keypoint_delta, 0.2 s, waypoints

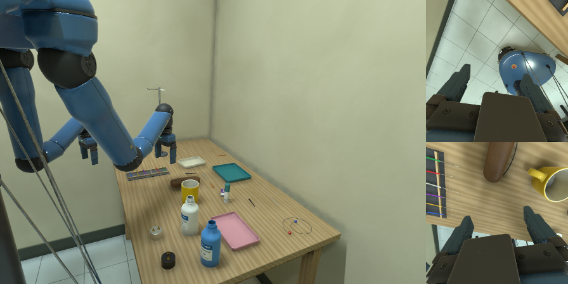R -207 452 1053, 0 100 0, 78 0 -63, 94. L -607 508 1127, 0 100 0, 78 0 -63, 94. Base. Camera 631, 1 32 95, 100 -4 0

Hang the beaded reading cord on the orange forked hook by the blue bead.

R499500499501499501501499501 L499500499501500501501500501 B523508524
